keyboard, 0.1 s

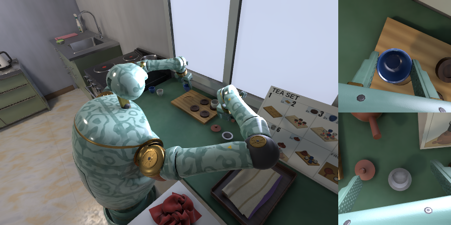R 243 612 629, 24 94 26, 73 0 -69, 110. L 53 633 1041, 22 94 25, 75 -1 -66, 50. Base. Camera 1519, -8 64 77, 99 12 0

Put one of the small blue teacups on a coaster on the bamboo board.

L> d14 f1 s12 e4 x7
